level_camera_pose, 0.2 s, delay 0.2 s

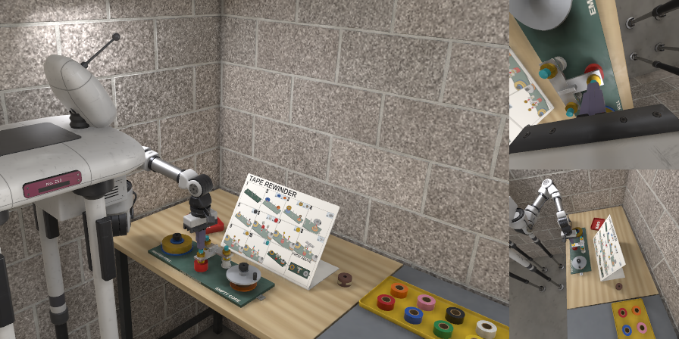R -156 884 1535, 0 100 0, -74 0 -67, 0. Base. Camera 996, 1 36 93, 100 -3 0
R461721634500600500426500433000 B500500500

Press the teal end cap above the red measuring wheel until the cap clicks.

R461702634500600500426500433040
